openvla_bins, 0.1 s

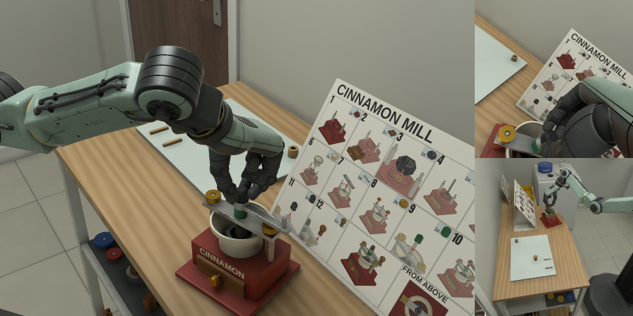R 7 49 807, -1 81 58, 81 -33 48, 13, tips 19 38 149, 31 70 150, 8 70 149, -13 52 67. Base. Camera 668, 0 -83 -55

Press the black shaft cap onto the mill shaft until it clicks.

128 128 128 128 128 128 1 128 128 128 128 128 128 128 128 128 128 128 128 128 128 128
